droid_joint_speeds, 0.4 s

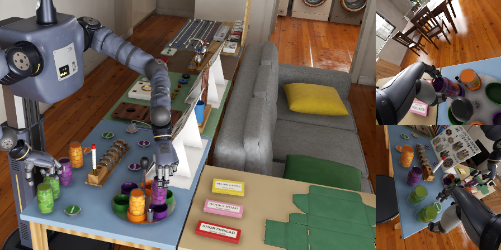R joints 30 107 -91 142 47 -7 -2, 210 -293 132, 0 0 -100, 58 82 0, 67, tips 15 6 124, 24 87 125, 6 88 125, -10 40 66, -21 39 59. L joints 72 2 -89 67 64 -47 17, 579 -145 151, 0 0 -100, -60 80 1, 44, tips 15 -17 124, 24 -75 125, 7 -75 126, -10 -42 56, -22 -42 51. Torso joints 771. Base. Camera 1057 -1274 1034, -29 83 -48, 93 36 7

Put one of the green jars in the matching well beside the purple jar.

[-0.02, 0.01, 0.03, 0.00, 0.02, 0.00, -0.01, 0.31, 0.000, 0.000, 0.000, 0.000, 0.000, 0.000, 0.000, 0.000, 0.000, 0.000, 0.000, 0.000, 0.000, 0.000, 0.000, -0.03, -0.02, -0.03, -0.05, -0.01, 0.05, -0.02, 0.70, 0.000, 0.000, 0.000, 0.000, 0.000, 0.000, 0.000, 0.000, 0.000, 0.000, 0.000, 0.000, 0.000, 0.000, 0.000, -0.003, 0.000, 0.000, 0.000]
